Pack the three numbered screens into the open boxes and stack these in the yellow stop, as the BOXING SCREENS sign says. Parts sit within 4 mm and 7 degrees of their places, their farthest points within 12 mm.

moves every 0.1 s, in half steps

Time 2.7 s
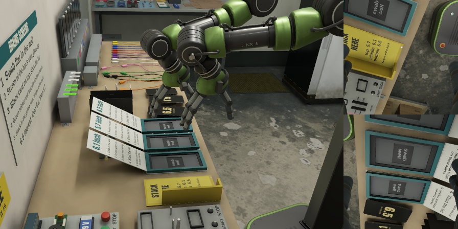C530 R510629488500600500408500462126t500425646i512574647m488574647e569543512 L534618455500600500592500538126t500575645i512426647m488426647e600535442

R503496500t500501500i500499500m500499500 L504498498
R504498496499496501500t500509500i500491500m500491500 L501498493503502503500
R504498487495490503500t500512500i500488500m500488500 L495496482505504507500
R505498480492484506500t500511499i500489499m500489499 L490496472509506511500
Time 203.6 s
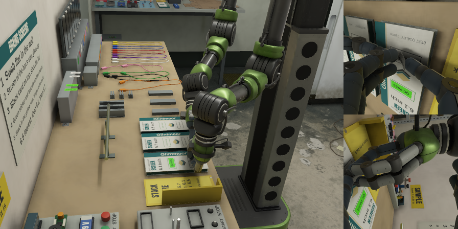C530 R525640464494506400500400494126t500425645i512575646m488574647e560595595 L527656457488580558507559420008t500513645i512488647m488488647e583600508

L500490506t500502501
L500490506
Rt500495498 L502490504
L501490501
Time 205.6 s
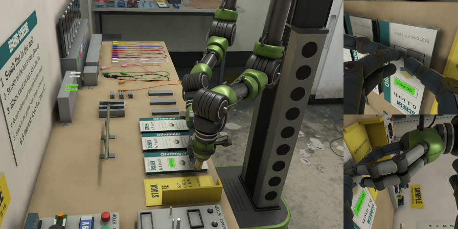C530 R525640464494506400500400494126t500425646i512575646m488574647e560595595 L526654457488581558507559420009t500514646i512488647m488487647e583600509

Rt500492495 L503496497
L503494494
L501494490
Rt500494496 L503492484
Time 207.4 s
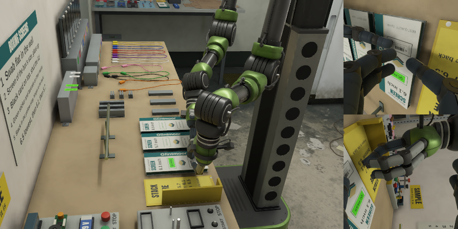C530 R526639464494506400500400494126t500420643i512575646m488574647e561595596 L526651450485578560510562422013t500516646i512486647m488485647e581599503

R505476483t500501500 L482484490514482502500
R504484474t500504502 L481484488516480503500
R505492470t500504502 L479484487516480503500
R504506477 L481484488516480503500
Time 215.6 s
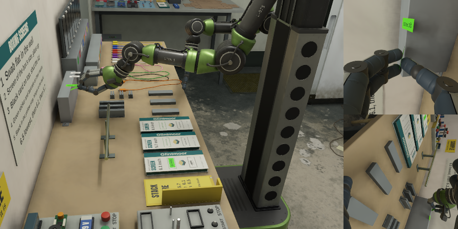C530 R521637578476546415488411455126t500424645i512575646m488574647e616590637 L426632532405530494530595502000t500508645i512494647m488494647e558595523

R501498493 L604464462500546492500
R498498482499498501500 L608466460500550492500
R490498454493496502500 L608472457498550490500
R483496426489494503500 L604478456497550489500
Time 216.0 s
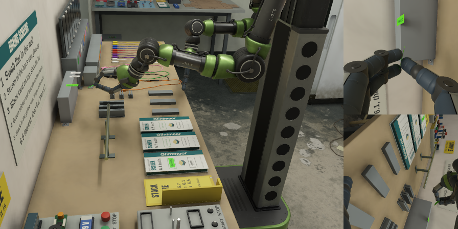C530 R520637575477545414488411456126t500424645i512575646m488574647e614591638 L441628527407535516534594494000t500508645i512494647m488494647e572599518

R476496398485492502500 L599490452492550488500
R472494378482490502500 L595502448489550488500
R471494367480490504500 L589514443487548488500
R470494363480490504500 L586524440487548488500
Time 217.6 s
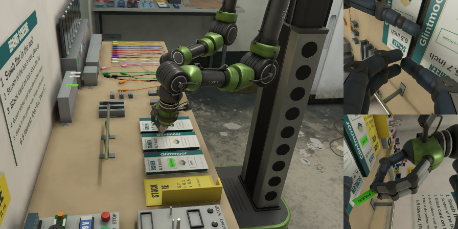C530 R504634498494507400500400493126t500424645i512575646m488574647e565600617 L498644491477570567519571432000t500508645i512494646m488494647e580600511

L561522458487536491500
L545516471491526492500
L526508483494514495500
hold
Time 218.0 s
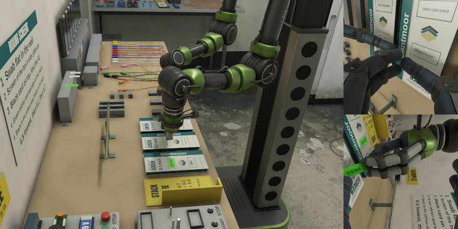C530 R504633498494507400500400493126t500424645i512575646m488574647e564600617 L505647486490574566512567427000t500508645i512494646m488494647e580600510

hold
hold
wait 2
Lt500498499
R502498504 L502500504
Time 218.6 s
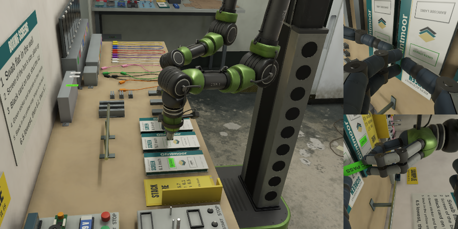C530 R504634498494507400500400493126t500424645i512575646m488574647e564600617 L505647485490575566512567426000t500508645i512494646m488494647e580600510

hold
hold
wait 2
L500502500499496499500
L500508500497490495500
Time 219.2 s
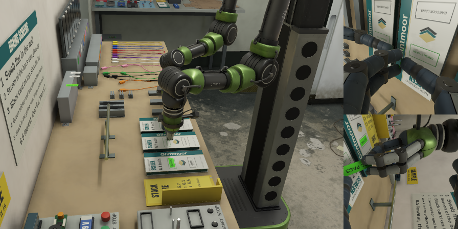C530 R504633498494507400500400493126t500424645i512575646m488574647e564600617 L505647486490575566512567426000t500508645i512494646m488494647e580600511

L500516497497484489500
R501500501 L498522496495480488500
R501502499 L498520496494484489500
R501504496 L500518494493490493500
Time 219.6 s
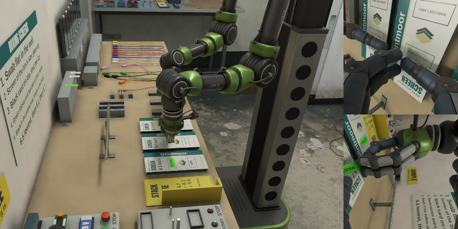C530 R504634498494507400500400493126t500424645i512575646m488574647e564600617 L505650485489577563523564427000t500508645i512494646m488494647e579600510

R504506490 L503514494493496496500
R503510484 L502512491493498499500
R505512480 L504512493493500499500
R503516476 L502514491
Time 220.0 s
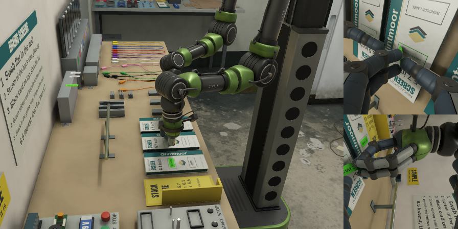C530 R504635496494507400500400493126t500424645i512575646m488574647e563600615 L505652484489579561525561425000t500508645i512494646m488494647e579600510

R504518477 L503514494496500499500
R503516479 L503514494
R503514484499500499500 L503510497497500500500
R502514491 L501508499497500500500
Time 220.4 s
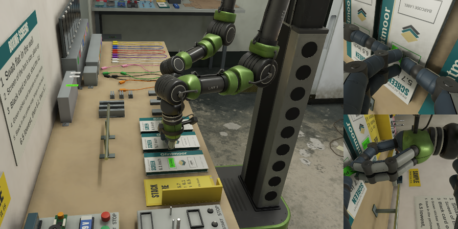C530 R505638492494507400500400493126t500424645i512575646m488574647e561599612 L505655482490580559526559424000t500508645i512494646m488494647e579600510

R504514496
R503514497
R501510499
hold
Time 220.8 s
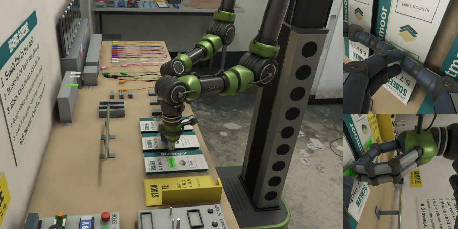C530 R505640491494507400499400494126t500426646i512575646m488574647e561599611 L505656482490581558526559423000t500508645i512494646m488494647e579600510

hold
hold
R503502500 L501498501
Rt500497498
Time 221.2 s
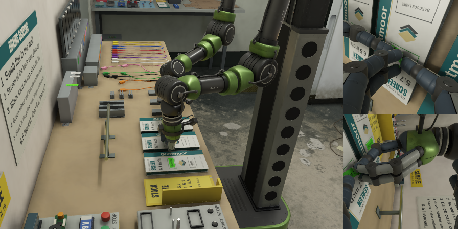C530 R505641491494507400499400493126t500427646i512575646m488574647e561599611 L505656482490581558526559423000t500508645i512494646m488494647e579600510

Rt500496498
R501500501
Rt500495498 L500498503t500499500m500501500
Rt500494498 L500496506t500501500i500501500m500501500
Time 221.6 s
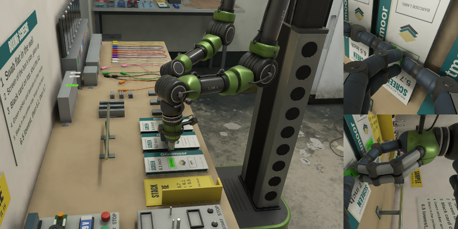C530 R505641491494507400499400493126t500427646i512575646m488574647e561599611 L505656482490581558526559423000t500508645i512494646m488494647e579600510

L499494507t500502500i500498500m500498500
Lt500503500i500497500m500497500
Rt500494497 Lt500504500i500495500m500495500
hold
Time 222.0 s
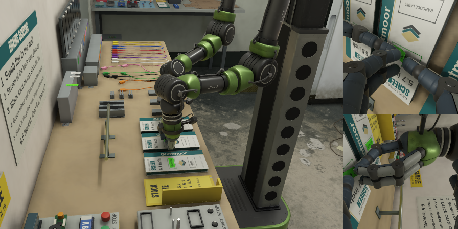C530 R505640491494507400499400493126t500426646i512575646m488574647e561599611 L505655483490581558526559423002t500511645i512491646m488492647e579600511

Rt500493497 Lt500503500
Rt500493497
hold
hold
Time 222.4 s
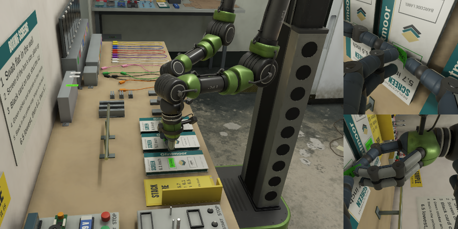C530 R505640491494506400499400494126t500426646i512575646m488574647e561599611 L505655483490581558526559423007t500514645i512489646m488489647e579600511

Rt500493496 L503496503
L502494504
Rt500492496 L502492507
L500490506
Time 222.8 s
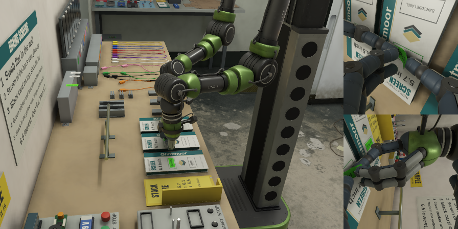C530 R505640491494506400499400494126t500426645i512575646m488574647e561599611 L505655483490581558526559423008t500514645i512489646m488489647e579600511

L502490504
L501492501
Rt500492497 L501494499
L501494499t500499499
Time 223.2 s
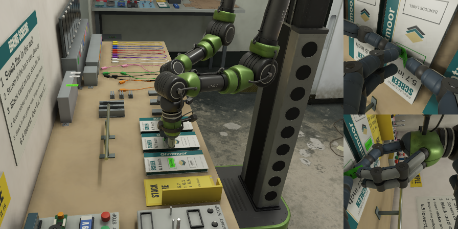C530 R505640491494506400499400494126t500425646i512575646m488574647e561599611 L505654484490581558526559423008t500514645i512489646m488489647e579600511

hold
Rt500492496 Lt500498499
L501496499
Lt500497499
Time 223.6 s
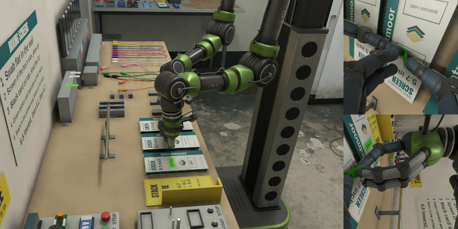C530 R505640491494506400499400494126t500425646i512575646m488574647e561599611 L505654484490581558526559423008t500514645i512489646m488489647e579600511

L501496499t500498500
Li500499500m500498499
Lt500501501m500498500
hold
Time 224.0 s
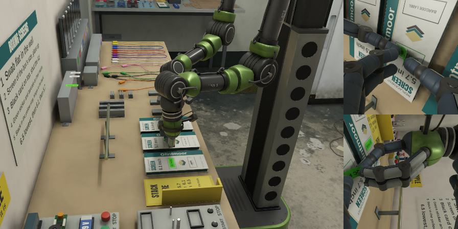C530 R505640491494506400499400494126t500425646i512575646m488574647e561599611 L505653483490581558526559423007t500513645i512488646m488488646e579600511

Rt500491495
hold
hold
L503498500
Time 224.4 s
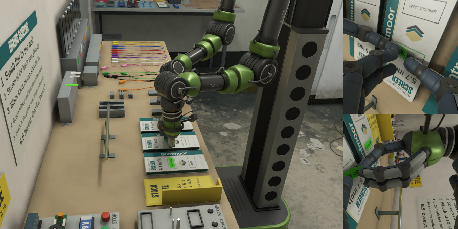C530 R505640491494506400499400494126t500425645i512575646m488574647e560599611 L505653483490581558526559423008t500513646i512488646m488487647e579600511

L503496500
R503504503503500500500 L503496497
L501494493
Rt500491496 L502494486
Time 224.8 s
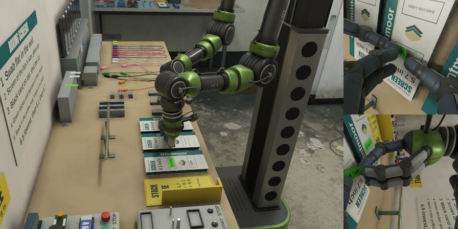C530 R505640491494506400499400494126t500425645i512575646m488574647e560599611 L505653483490581558526559423008t500513646i512488646m488487647e579600510

L503492479
L506492473
R503506505 L506494473
L505496480
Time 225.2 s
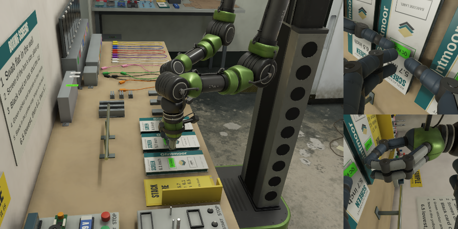C530 R505640491494507400499400493126t500425645i512575646m488574647e560599611 L506652479490581558526559423008t500513646i512488646m488487647e578600509

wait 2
Rt500491496
L501498501
hold
R503504503 L500498500t500502500i500498500m500498500
R503500503 L499496499501498501500
